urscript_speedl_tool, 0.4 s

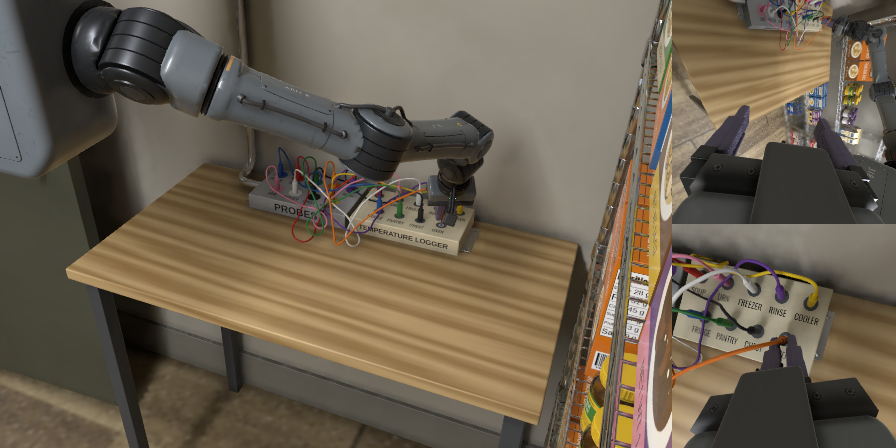R 235 763 1224, -1 87 49, 100 0 2, 12. L -492 472 1290, 68 68 -26, 48 -69 -55, 94. Base. Camera 844, 0 54 84, 100 0 0

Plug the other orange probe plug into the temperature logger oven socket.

speedl(in_tool([-0.009, 0.002, 0.015, 0.00, 0.00, 0.00]), a=5) # right
rq_move(255) # right
speedl(in_tool([0.000, 0.000, 0.000, 0.00, 0.00, 0.00]), a=5) # left
rq_move(0) # left
set_base([0.000, 0.000, 0.000])
